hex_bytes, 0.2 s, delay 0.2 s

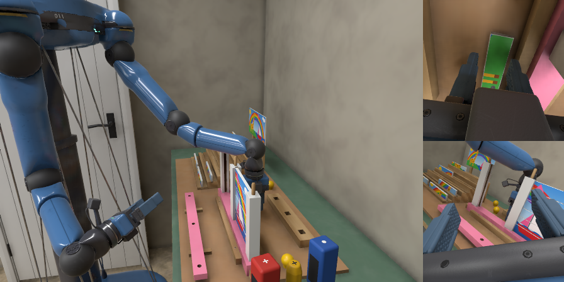R -194 390 694, 58 -19 79, 64 -49 -59, 94. L 139 527 880, 0 100 0, -99 0 -15, 40. Base. Camera 581, -1 29 96, 100 3 0

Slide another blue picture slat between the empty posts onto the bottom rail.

8008008008008008000037FA80D83D81880E81D930800800800
